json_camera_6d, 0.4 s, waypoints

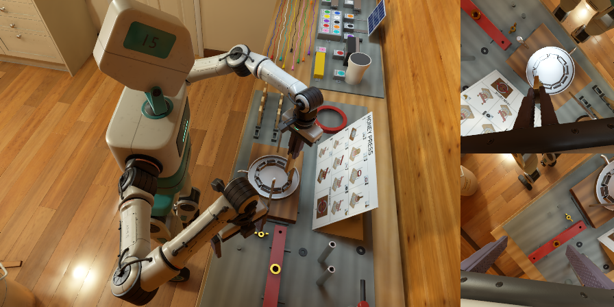R 24 241 886, 0 59 81, 84 -43 32, 128. L 220 -1 1100, -1 58 81, -67 -61 43, 11. Base. Camera 1178, 0 -59 -81
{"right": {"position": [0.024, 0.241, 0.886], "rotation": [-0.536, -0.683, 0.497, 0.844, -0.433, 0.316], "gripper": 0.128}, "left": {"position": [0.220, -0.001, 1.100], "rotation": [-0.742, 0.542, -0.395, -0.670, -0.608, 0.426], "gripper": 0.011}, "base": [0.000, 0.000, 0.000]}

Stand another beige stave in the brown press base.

{"right": {"position": [0.024, 0.240, 0.887], "rotation": [-0.544, -0.678, 0.494, 0.839, -0.440, 0.320], "gripper": 0.128}, "left": {"position": [0.225, 0.045, 1.147], "rotation": [-0.744, 0.540, -0.394, -0.668, -0.604, 0.434], "gripper": 0.000}, "base": [0.000, 0.000, 0.000]}
